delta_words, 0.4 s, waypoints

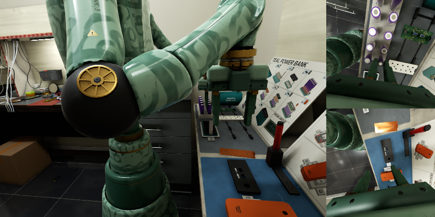R 146 163 357, 0 100 0, 99 0 -14, 57. L 212 268 792, 0 100 0, 99 0 -13, 17. Base. Camera 338, -2 33 94, 100 6 0

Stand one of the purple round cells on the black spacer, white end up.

R tipaway 0 L left 6 up 36 near 22 close 10 B500500500
